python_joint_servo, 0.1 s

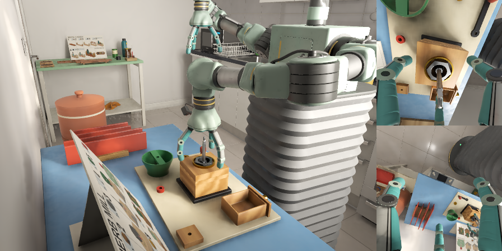R joints 132 67 -94 124 -109 139 100, 314 -323 376, 0 0 -100, 0 100 0, 142, tips 0 -82 147, 71 41 147, -71 41 147. L joints 90 29 -97 101 -121 102 -94, 488 117 125, -2 1 -100, -70 -71 1, 120, tips 0 68 146, 59 -34 147, -59 -34 146. Torso joints 412. Base. Camera 794 777 513, -33 -86 -38, -93 36 0
right.servo_j([2.306, 1.163, -1.636, 2.170, -1.899, 2.428, 1.738])
right.gripper.move(0.142)
right.move_thumb(0.000, -0.082, 0.147)
right.move_index(0.071, 0.041, 0.147)
right.move_middle(-0.071, 0.041, 0.147)
left.servo_j([1.578, 0.510, -1.687, 1.761, -2.120, 1.775, -1.648])
left.gripper.move(0.120)
left.move_thumb(0.000, 0.068, 0.146)
left.move_index(0.059, -0.034, 0.147)
left.move_middle(-0.059, -0.034, 0.146)
torso.move(0.412)
base.move(0.000, 0.000, 0.000)

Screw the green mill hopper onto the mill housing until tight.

left.servo_j([1.629, 0.515, -1.675, 1.769, -2.087, 1.813, -1.665])
